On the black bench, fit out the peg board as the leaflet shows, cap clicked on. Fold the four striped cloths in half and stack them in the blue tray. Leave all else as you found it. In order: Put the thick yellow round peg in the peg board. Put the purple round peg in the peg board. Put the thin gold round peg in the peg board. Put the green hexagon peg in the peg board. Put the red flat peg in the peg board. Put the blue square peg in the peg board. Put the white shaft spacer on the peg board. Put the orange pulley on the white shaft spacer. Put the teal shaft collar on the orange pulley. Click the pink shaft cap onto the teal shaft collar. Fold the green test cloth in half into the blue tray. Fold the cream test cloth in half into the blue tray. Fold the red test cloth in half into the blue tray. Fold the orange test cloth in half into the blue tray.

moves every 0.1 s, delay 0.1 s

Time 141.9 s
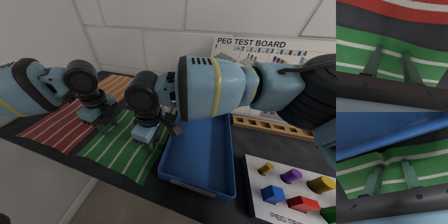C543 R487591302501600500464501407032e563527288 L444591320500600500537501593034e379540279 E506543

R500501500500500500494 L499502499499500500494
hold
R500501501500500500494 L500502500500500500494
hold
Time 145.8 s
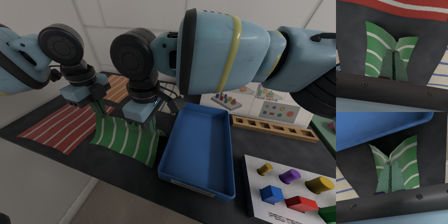C543 R487570303501600500464501407003e562517285 L444571320500600499536501593002e381532279 E506543

R500482500 L500481499
R500482500 L500482500
R500482500 L500482500
R500481500e499489495 L500482500e503485497
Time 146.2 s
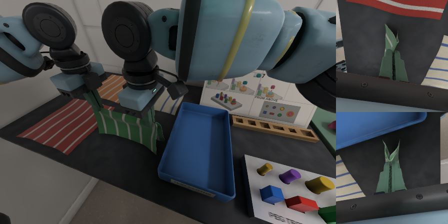C543 R487562303502600500464501407003e562513284 L445563319500600499536501593002e382529280 E506543

R499481500e498489494 L500482500e502481496
R500482499e498491496 L500481499e503486497
R500485500e499493497 L500485500e503491499
R500490501 L501490500
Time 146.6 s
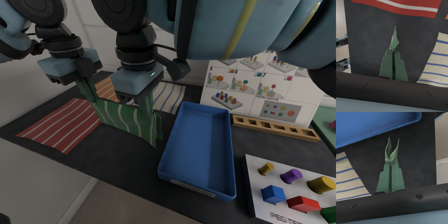C543 R487553303501600500464501407003e561508282 L445554319500600499536501593002e383522279 E506543

L500495500
R500498500
hold
hold
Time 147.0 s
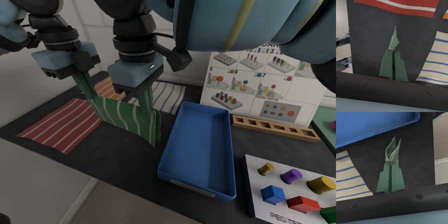C543 R487551303502600500464501407003e560508281 L445552319500600499536501593002e383521279 E506543

R500501500500500501500
hold
hold
hold
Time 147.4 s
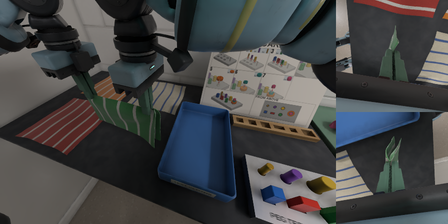C543 R487552303501600500464500407003e561508282 L445552319500600499536501593002e383521279 E506543

hold
hold
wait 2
R501499501500499500500 L502500499500499500500
R503499502500497500500 L503500498500497500500
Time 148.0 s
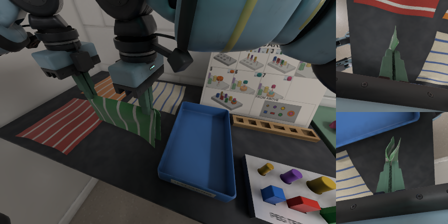C543 R487552303501600500464500407003e561508282 L445552319500600499536501593002e383521279 E506543

R505499504500494500500 L506499496500494500500
R507499506500491500500 L508498493500491500500
R510499509500488500500 L511498490500488500500
R513498511500485500500 L514498488500486499500
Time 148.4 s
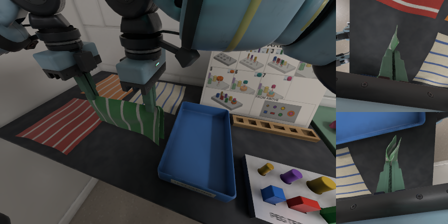C543 R490551305501600500477500403003e563509282 L448551316500600499523501597002e384520279 E506543

R515498512501484500500 L516498487499484499500
R515498513501483500500 L516497487499483500500
R514498513500483500500e508501500 L516497486500483500500
R514497513500483500500 L516498486500483500500
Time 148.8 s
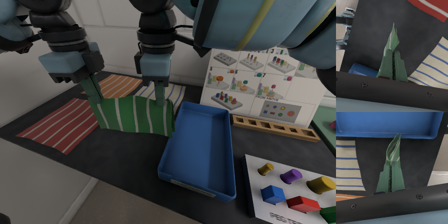C543 R496550311500600500501500400003e567511283 L455550310500600499499501600002e387517280 E506543

R514497512501483500500 L516498487499483500500e506489500
R514498512501483500500 L517498487499483500500
R513499512500483500500 L518498488500482500500
R513499511500483499500 L519498489500482499500
